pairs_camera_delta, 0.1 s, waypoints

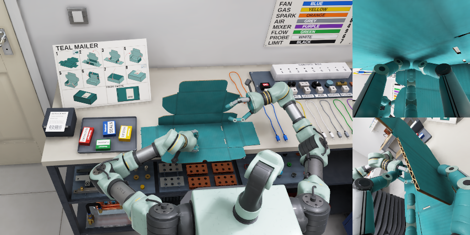R 226 -30 1437, -95 32 1, 15 41 90, 73, tips 0 -38 147, 54 31 147, -28 16 147. L 78 104 1470, 40 6 92, -92 4 39, 9, tips 0 12 145, 10 -5 146, -12 -7 146. Base. Camera 1977, 4 -68 -73

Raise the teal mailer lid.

R: position x=+11 y=-47 z=+54 rotation rx=-25.8 ry=+8.3 rz=+20.5 grip=-68 thumb thumb_x=+0 thumb_y=+33 thumb_z=-14 index index_x=-47 index_y=-27 index_z=-14 middle middle_x=+39 middle_y=-22 middle_z=-24 | L: position x=+0 y=+12 z=+11 rotation rx=-1.5 ry=-0.2 rz=-0.1 grip=+30 thumb thumb_x=+0 thumb_y=+21 thumb_z=+7 index index_x=+23 index_y=-8 index_z=+7 middle middle_x=+0 middle_y=+0 middle_z=+0 | base forward=+0 left=+0 turn_left=+0.0
